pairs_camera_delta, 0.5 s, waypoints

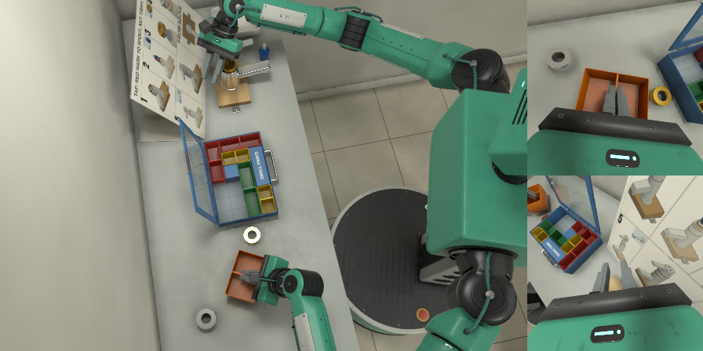R -147 -273 1310, -33 82 46, -89 -44 16, 21. L -46 259 1224, -65 6 76, 29 -90 31, 2. Base. Camera 1296, 0 -33 -94

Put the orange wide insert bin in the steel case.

R: position x=+0 y=+0 z=+0 | L: position x=-20 y=-89 z=-20 rotation rx=+0.2 ry=-4.3 rz=-11.4 grip=-2 | base forward=+0 left=+0 turn_left=+0.0
